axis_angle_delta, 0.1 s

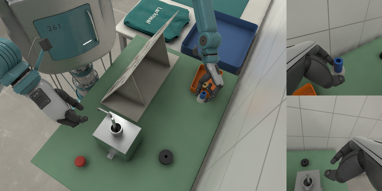R 491 -74 327, 2 47 -88, 100 -3 0, 10, tips 16 29 125, 15 65 125, 6 44 74. L 513 372 87, 19 -61 -77, -96 -30 0, 14, tips 16 -27 125, 15 -67 126, 7 -45 63. Base. Camera 798 -51 840, -46 24 -85, 48 88 -1

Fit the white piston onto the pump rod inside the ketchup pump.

right position: 0.0 0.0 0.0; gripper: 1.0; thumb: 0.0 0.0 0.0; index: 0.1 0.0 0.0; middle: 0.0 0.0 0.0
left position: -0.1 -3.0 3.7; rotation: -0.15 0.03 -0.99 3.3; gripper: 0.0; thumb: 0.0 -1.6 -0.4; index: 0.2 1.6 -0.4; middle: 0.0 0.0 0.0
